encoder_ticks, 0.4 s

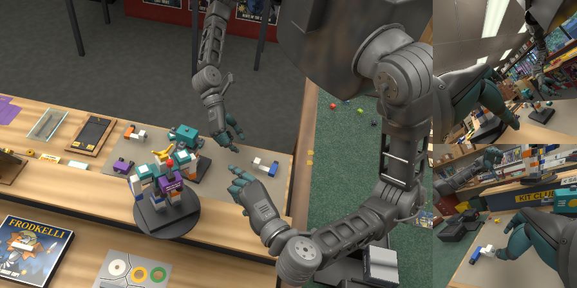R joints -9 57 -46 125 82 -31 -6, 204 -50 95, -47 56 -68, 74 67 4, 28, tips 15 17 124, 15 76 125, 7 44 74, -10 40 66. L joints -12 19 14 113 109 -91 -75, 354 186 242, 6 -76 -64, -6 64 -76, 72, tips 15 12 123, 15 -106 124, 6 -43 75, -10 -40 67. Torso joints 497. Base. Camera 671 592 979, -34 -57 -75, -89 46 6
1950,2691,1519,3471,2981,1696,1977,28,15,17,124,15,76,125,7,44,74,-10,40,66,1913,2265,2211,3339,3287,1013,1200,72,15,12,123,15,-106,124,6,-43,75,-10,-40,67,497,0,0,2048

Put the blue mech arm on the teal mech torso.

1925,2657,1499,3434,2954,1729,1994,28,15,17,124,15,76,125,7,43,73,-10,40,66,1913,2264,2210,3339,3287,1013,1199,72,15,12,123,16,-106,124,6,-43,74,-10,-40,67,497,0,0,2048
